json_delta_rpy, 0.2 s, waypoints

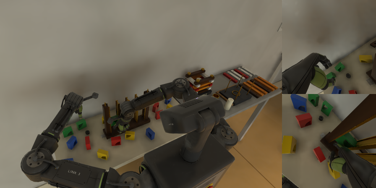R 420 62 823, -44 -6 -90, 89 13 -44, 0, tips 28 84 87, 29 142 99, 6 40 64, -10 38 59, -21 38 54. L 578 264 952, -1 -2 -100, -100 -1 1, 37, tips 15 -21 125, 24 -73 125, 6 -73 125, -9 -40 66, -21 -39 59. Base. Camera -190 346 1736, 64 -40 -66, -49 -87 5

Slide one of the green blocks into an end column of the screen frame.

{"right": {"position": {"x": -11.0, "y": -1.7, "z": -2.9}, "rotation": {"roll": -0.3, "pitch": 1.3, "yaw": 0.0}, "thumb": {"thumb_x": -0.3, "thumb_y": -0.6, "thumb_z": 0.6}, "index": {"index_x": -7.8, "index_y": 4.3, "index_z": -6.3}, "middle": {"middle_x": 0.0, "middle_y": -0.6, "middle_z": 0.5}, "ring": {"ring_x": 0.1, "ring_y": 0.2, "ring_z": 0.5}, "little": {"little_x": 0.3, "little_y": -0.1, "little_z": 0.1}}, "left": {"position": {"x": 22.0, "y": 32.7, "z": -29.8}, "rotation": {"roll": 0.5, "pitch": -0.4, "yaw": 0.4}, "thumb": {"thumb_x": 0.0, "thumb_y": -0.1, "thumb_z": -0.5}, "index": {"index_x": 0.0, "index_y": 0.2, "index_z": 0.0}, "middle": {"middle_x": 0.0, "middle_y": 0.2, "middle_z": 0.0}, "ring": {"ring_x": 0.0, "ring_y": -0.1, "ring_z": -0.5}, "little": {"little_x": -0.1, "little_y": -0.3, "little_z": -0.3}}}
